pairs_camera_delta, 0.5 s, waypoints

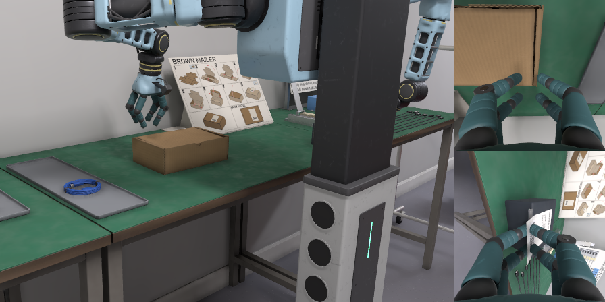R 417 -84 1591, -55 41 72, -39 -90 21, 0, tips 19 -4 129, 19 7 130, -19 7 130, -19 -4 129. L -224 -87 1368, -14 91 39, -73 17 -66, 22, tips 18 19 132, 19 -19 131, -19 -19 131, -19 19 131. Base. Camera 426, 3 -96 -27

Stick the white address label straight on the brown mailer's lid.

R: position x=+10 y=-63 z=-28 rotation rx=-0.4 ry=+0.1 rz=-0.4 thumb thumb_x=+0 thumb_y=+16 thumb_z=-9 index index_x=+0 index_y=-28 index_z=-18 middle middle_x=+0 middle_y=-29 middle_z=-19 ring ring_x=+0 ring_y=+24 ring_z=-16 | L: position x=+1 y=-1 z=-2 rotation rx=+0.1 ry=+0.0 rz=+0.0 grip=+1 thumb thumb_x=+0 thumb_y=+0 thumb_z=+0 index index_x=+0 index_y=+0 index_z=+0 middle middle_x=+0 middle_y=+0 middle_z=+0 ring ring_x=+0 ring_y=+1 ring_z=+0 | base forward=+0 left=+0 turn_left=-0.1
